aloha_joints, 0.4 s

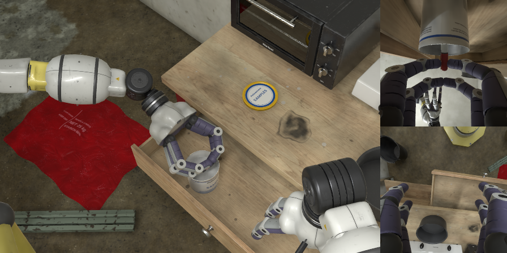R joints 95 14 -84 89 -85 97 139, 675 0 180, 0 0 -100, -44 90 0, 202, tips 29 -117 235, 29 116 235, -29 116 235, -29 -116 235. L joints 25 74 -46 103 -39 46 2, 628 393 -9, 27 -87 -42, 96 30 0, 13, tips 29 20 210, 29 -18 210, -29 -10 209, -29 10 209. Torso joints 588. Camera 348 -237 1263, 19 52 -83, 89 -45 -8
[0.444, 1.299, -0.802, 1.793, -0.672, 0.804, 0.040, 0.06, 0.029, 0.020, 0.210, 0.029, -0.018, 0.210, -0.029, -0.010, 0.209, -0.029, 0.010, 0.209, 1.664, 0.243, -1.470, 1.548, -1.483, 1.694, 2.427, 1.00, 0.029, -0.117, 0.235, 0.029, 0.116, 0.235, -0.029, 0.116, 0.235, -0.029, -0.116, 0.235, 0.588]

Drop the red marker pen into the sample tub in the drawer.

[0.447, 1.300, -0.806, 1.796, -0.683, 0.799, 0.048, 0.00, 0.029, 0.009, 0.204, 0.029, -0.003, 0.202, -0.029, 0.004, 0.202, -0.029, -0.004, 0.202, 1.664, 0.243, -1.471, 1.548, -1.483, 1.695, 2.427, 1.00, 0.029, -0.117, 0.235, 0.029, 0.116, 0.235, -0.029, 0.116, 0.235, -0.029, -0.116, 0.235, 0.588]
